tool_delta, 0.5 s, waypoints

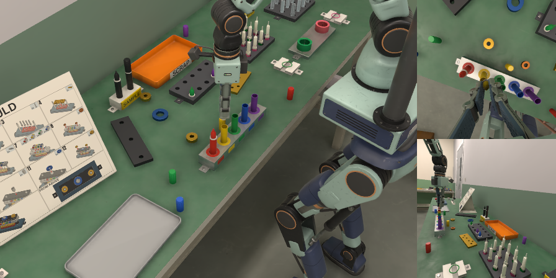R 50 907 1032, 0 100 0, -4 0 100, 13. Base. Camera 1051, 1 70 71, 100 -1 0

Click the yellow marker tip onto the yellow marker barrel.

R499492508500500500494 B500500500
